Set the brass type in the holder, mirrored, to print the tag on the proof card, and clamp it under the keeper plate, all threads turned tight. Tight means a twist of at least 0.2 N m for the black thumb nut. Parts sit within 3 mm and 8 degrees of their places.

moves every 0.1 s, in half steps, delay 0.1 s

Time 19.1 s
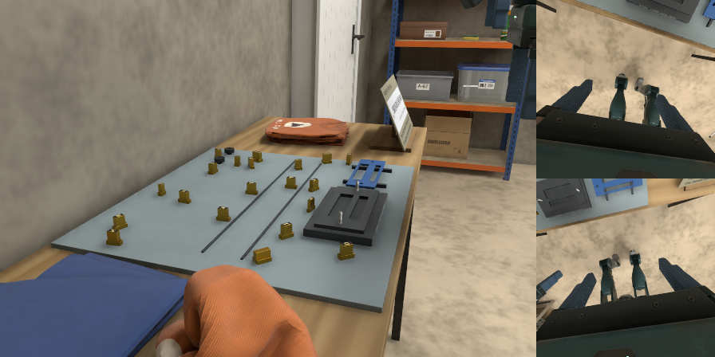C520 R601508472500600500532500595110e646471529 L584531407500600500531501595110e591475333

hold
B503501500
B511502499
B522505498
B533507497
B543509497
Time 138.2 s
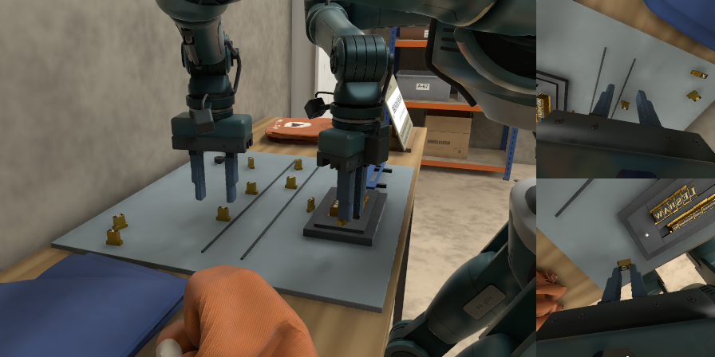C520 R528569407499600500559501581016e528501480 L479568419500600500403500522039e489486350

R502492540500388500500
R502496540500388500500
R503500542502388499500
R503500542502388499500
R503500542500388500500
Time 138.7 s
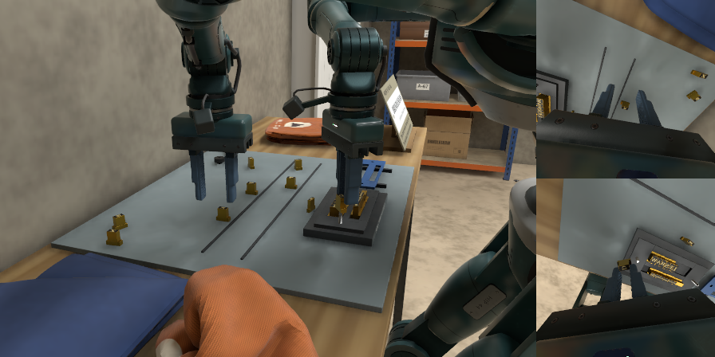C520 R529568417500600500464500593016e529497490 L479568419500600500403500522039e488486350

R502500540500392500500
R500500534500406500500
R499500526500426500500
R501500515500456500500
hold
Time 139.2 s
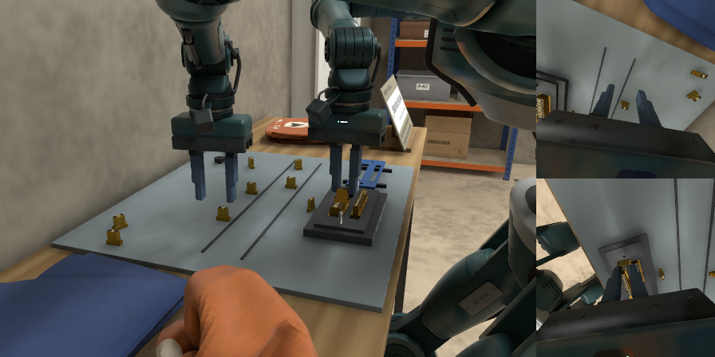C520 R529568426501600500407501538016e532495498 L479568419500600500403500522039e488486350

hold
R500500500
hold
B503495500
B508487500
B513478500
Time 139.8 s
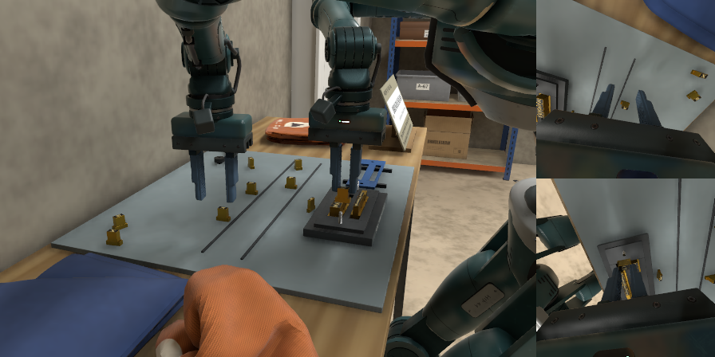C520 R530568427501600500406501535016e532495500 L479568419500600501403500522039e488486350

B516473500
B517473500
B515477500
B510484500
hold
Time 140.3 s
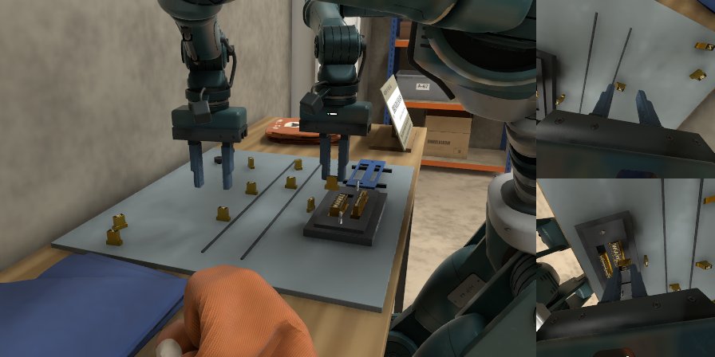C520 R527568441501600500406501535016e530495514 L476568434500600500403500523039e486486365

hold
hold
hold
hold
hold
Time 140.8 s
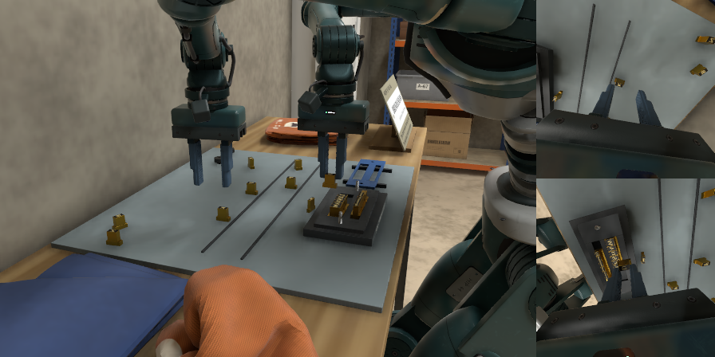C520 R526568443501600500406501535016e529495515 L475568435500600500403500522039e485486366

hold
R514502508 L481500488
R528506517 L456500474
R534522522 L424500456
R531540520 L399500441
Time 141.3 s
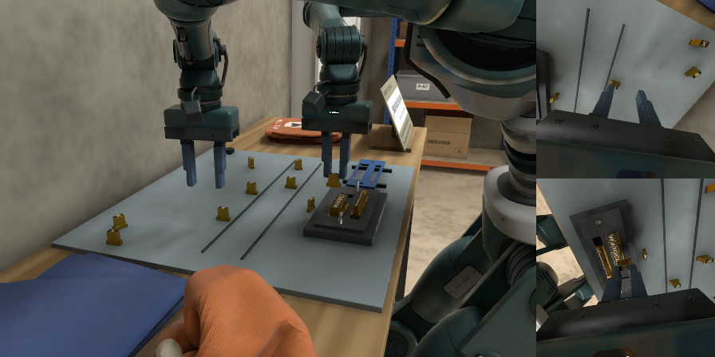C520 R529568445500600500406500535016e530495517 L471568433500600500403500522039e486486364

R519542512 L383500432
R508532504501500502500 L384504434
R502516499 L397520440499500503500
L417534450
L451540471
